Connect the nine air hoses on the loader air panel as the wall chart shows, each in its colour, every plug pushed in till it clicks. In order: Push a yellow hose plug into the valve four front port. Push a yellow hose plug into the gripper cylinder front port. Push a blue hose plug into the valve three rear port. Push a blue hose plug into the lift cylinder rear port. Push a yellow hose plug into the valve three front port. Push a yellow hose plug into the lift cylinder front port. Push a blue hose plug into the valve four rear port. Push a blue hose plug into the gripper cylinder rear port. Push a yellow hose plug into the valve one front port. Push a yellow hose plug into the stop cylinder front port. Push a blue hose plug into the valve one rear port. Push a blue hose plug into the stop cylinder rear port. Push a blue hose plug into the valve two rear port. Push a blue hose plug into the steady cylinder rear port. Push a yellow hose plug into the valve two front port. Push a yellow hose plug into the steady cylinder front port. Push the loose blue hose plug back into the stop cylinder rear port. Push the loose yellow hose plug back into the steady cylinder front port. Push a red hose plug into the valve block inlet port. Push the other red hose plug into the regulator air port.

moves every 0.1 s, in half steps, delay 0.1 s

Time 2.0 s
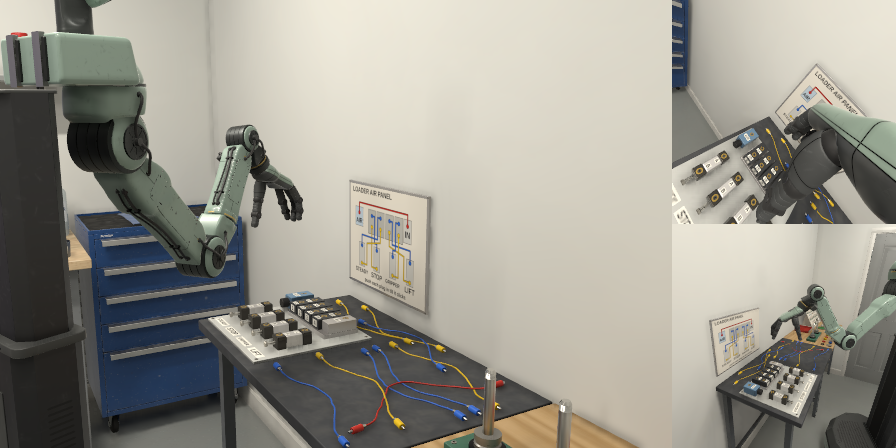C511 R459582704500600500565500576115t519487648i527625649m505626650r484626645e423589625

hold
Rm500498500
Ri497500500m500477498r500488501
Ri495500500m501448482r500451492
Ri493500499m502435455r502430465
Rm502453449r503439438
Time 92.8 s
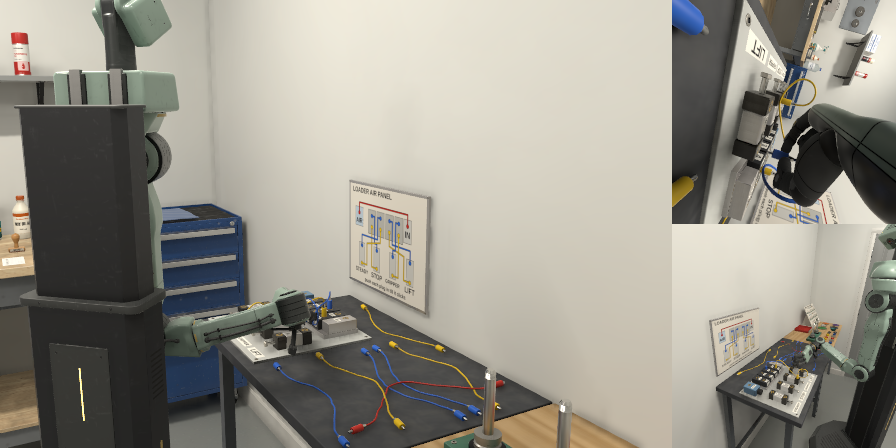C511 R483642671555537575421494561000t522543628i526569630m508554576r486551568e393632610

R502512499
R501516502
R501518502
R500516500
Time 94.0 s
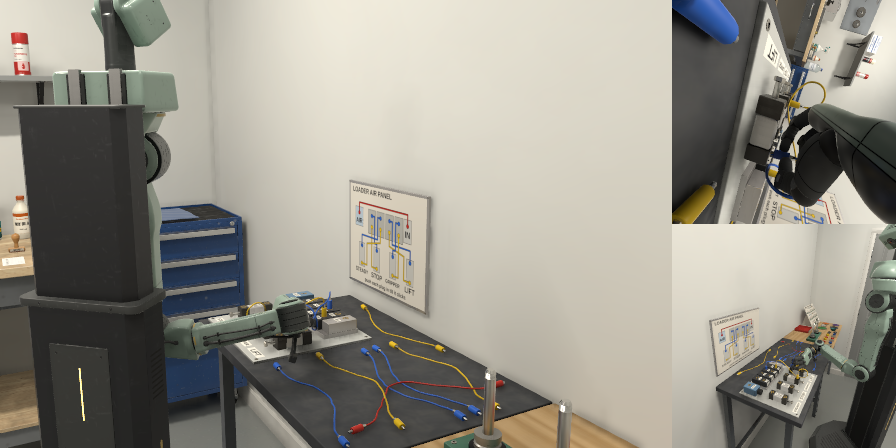C511 R483647671555537575421494561000t519544627i528570631m508554576r486552568e392632610

R504522500
R504514503
R503504501
R503498501
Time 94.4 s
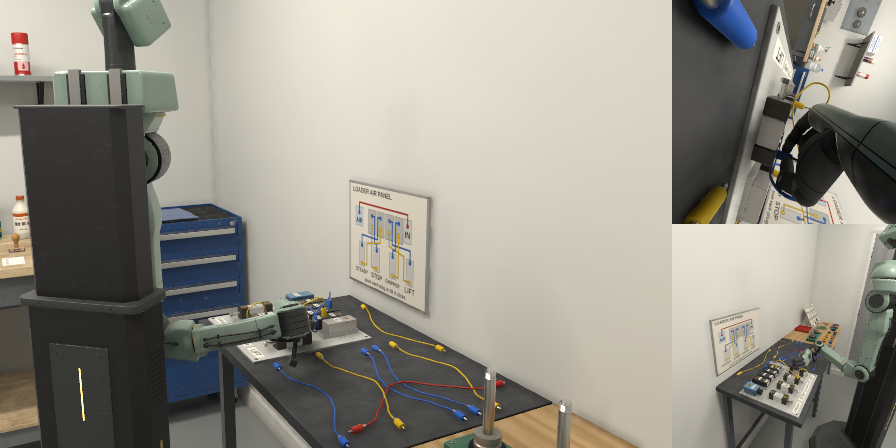C511 R483649671555537575421494561000t518544627i525570631m508554576r486552568e393632610

R503498501
R503498501
hold
hold
Rt505517492i503483490m500500501r500499501
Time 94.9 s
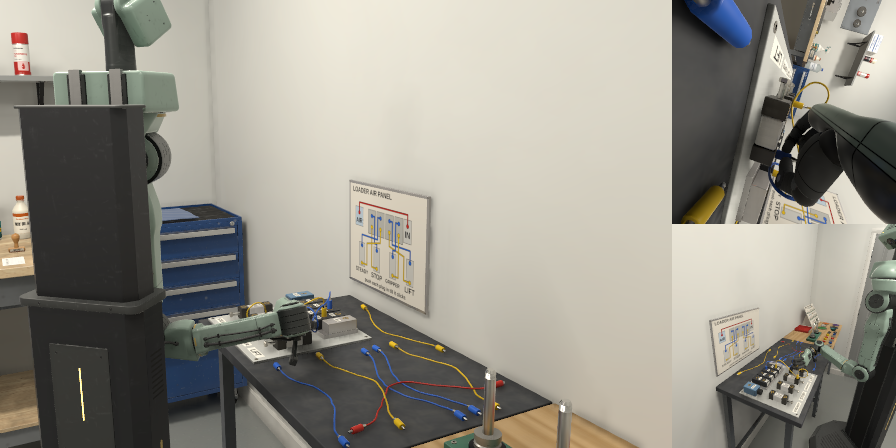C511 R483649671555537575421494561000t520544627i525569631m508554576r486552568e393632610

Rt504507497i501493495m500499506r500498505
R503500501t503494502i499505499m500499510r500499506
Rt502490501i498509500m500501509r500497509
Rt502489502i498510501m500500507r500498508
Ri499507501m500499504
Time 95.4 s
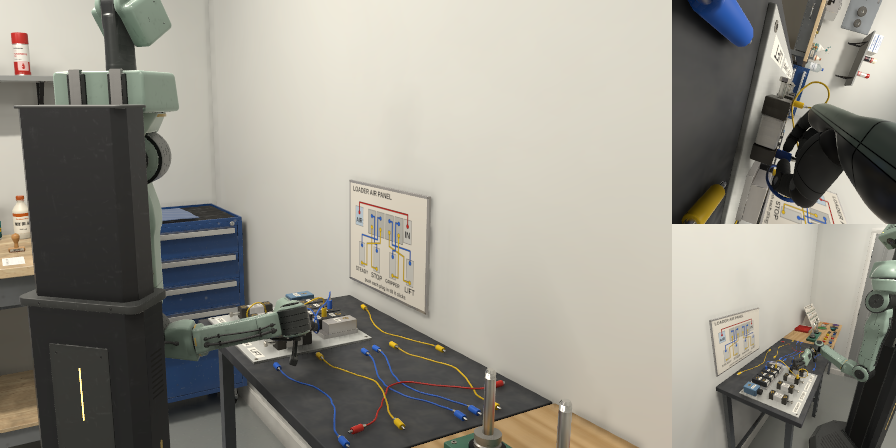C511 R484649671555537575421494561008t522537629i524576630m508553586r486549576e393632610

Rt501498500i500502500m500499503
Ri500499500
hold
Rt500501500
R499498498
R498496496
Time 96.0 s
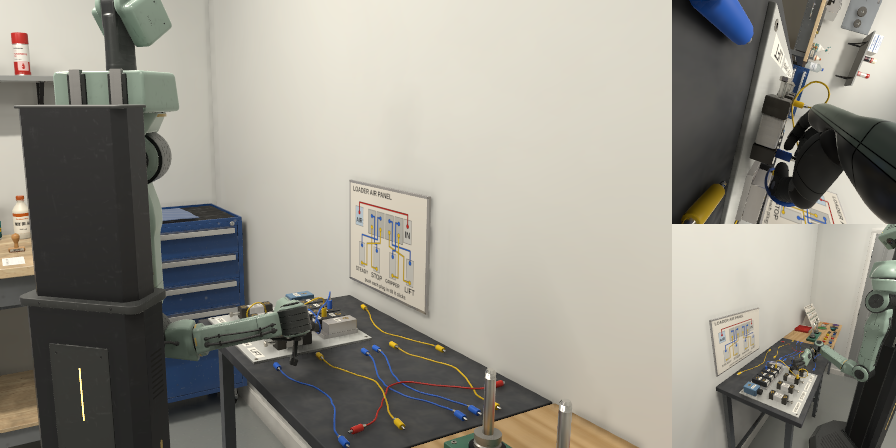C511 R484649671555537575421494561013t523534629i523579631m508552589r486548580e393632610

R494492492
R489484488
R488470486
R490452485
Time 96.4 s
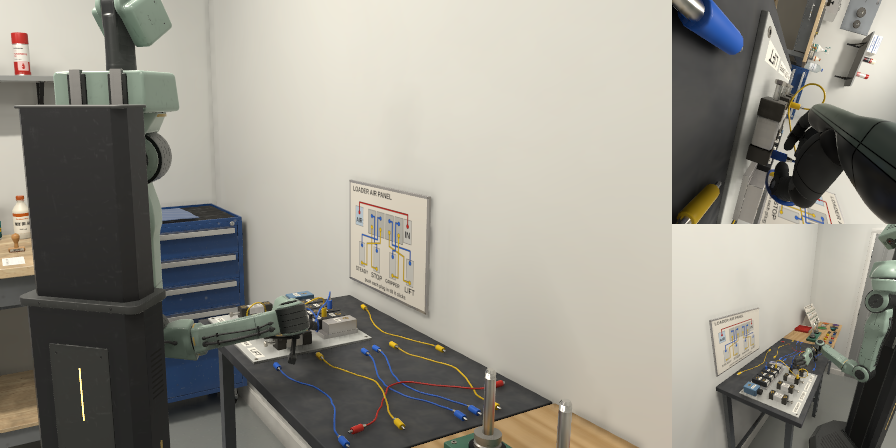C511 R482647669555537575421494561012t523535629i523579631m508552589r486548580e392632610

R493436490496502502500
R500420500492508502500
R505412509487514505500
R507406514484520508500
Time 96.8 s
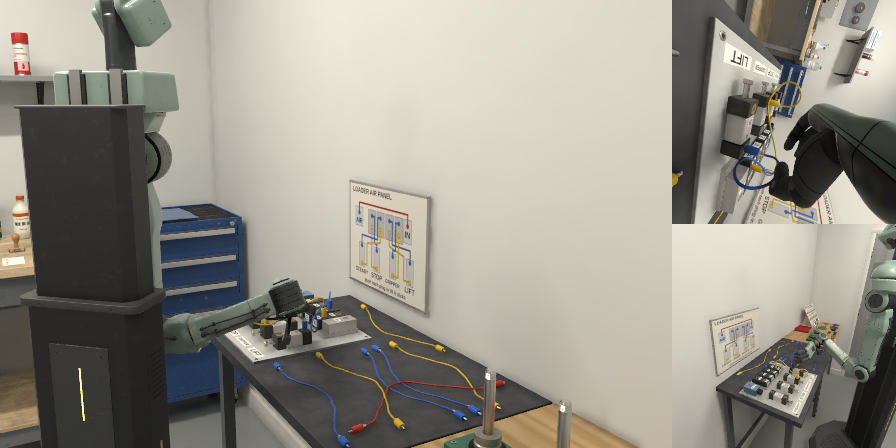C511 R481630667558542570424496565012t523535629i523579631m508552589r486548580e393632610

R512406519487528509500
R516408523493534513500
R523418528500536518500
R532434536503536523500
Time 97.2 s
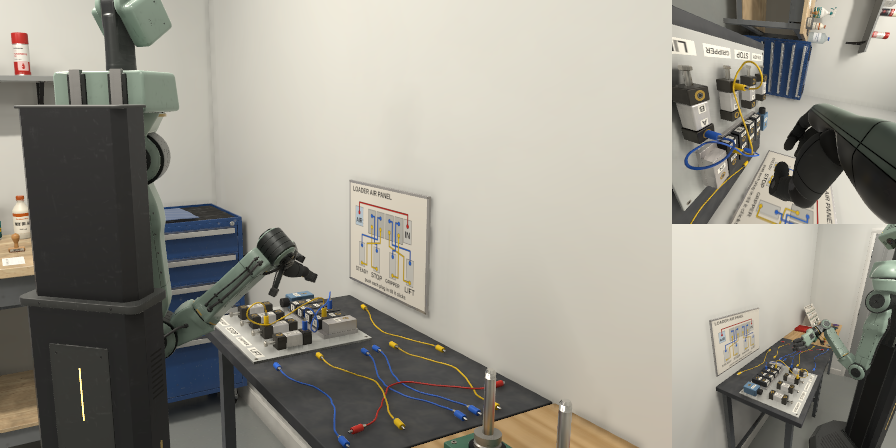C511 R485610671567553551441496581012t523535629i523579631m508552589r486548580e404632611

R541454544507536532500
R551476557511536539500
R560492564512538546500
R560500566513540547500
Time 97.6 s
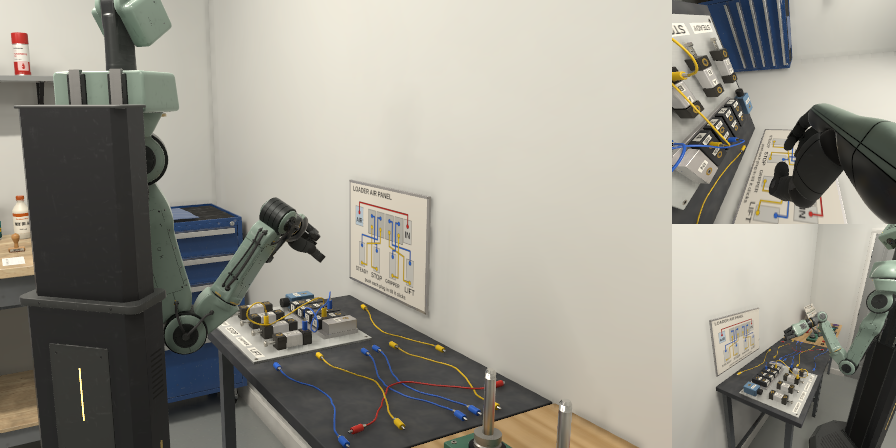C511 R495602682563569535470480593012t523535629i523579631m508552589r486548580e420629618

R560504564515542546500
R559508562515544546500
R557516559515548546500
R551530552515550546500
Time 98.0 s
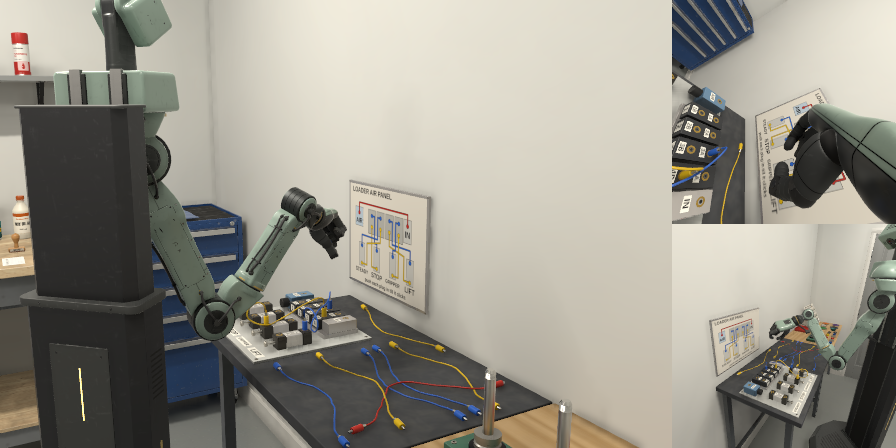C511 R507604695544587525513467593012t523535629i523579631m508552589r486548580e431624627

R545546544513552547500
R541560540512554546500
R537570537510556542500
R536572536509558540500
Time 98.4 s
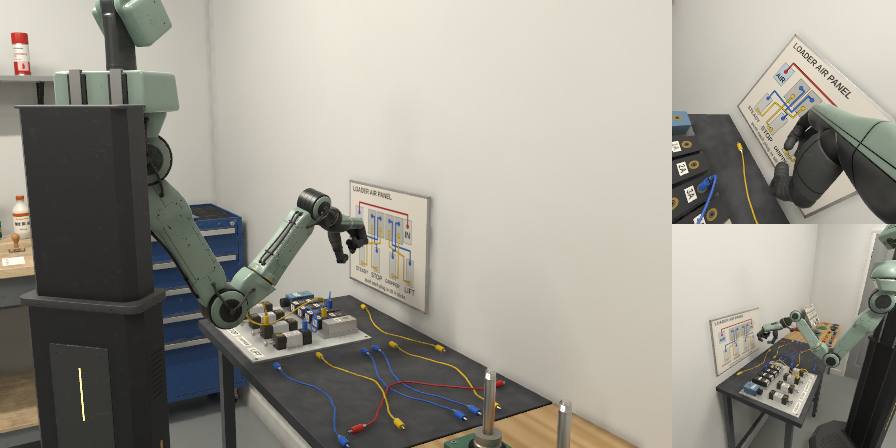C511 R516615705519596521560472575012t523535629i523579631m508552589r486548580e434622634

R539572536509558536500
R539574536508558529500
R536574536506556526500
R536574536505554522500
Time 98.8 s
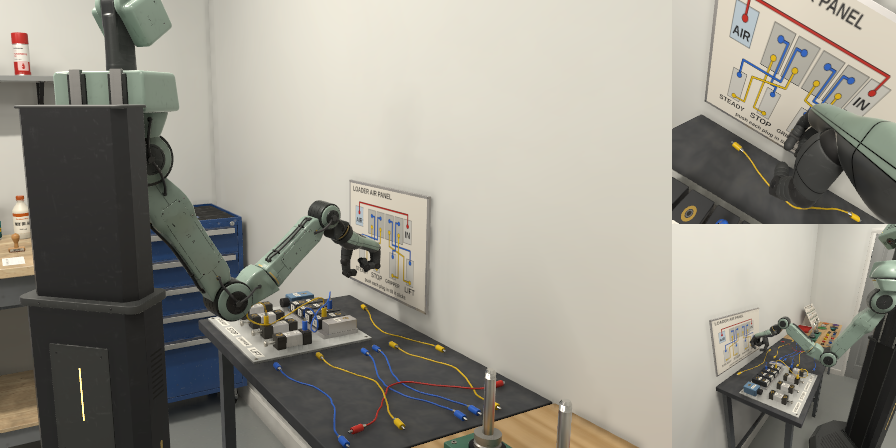C511 R524630714502597523591489539012t523535629i523579631m508552589r486548580e437618641

R532574531504546516500
R523576524503536510500
R514574513500522504500
R506568504499510503500
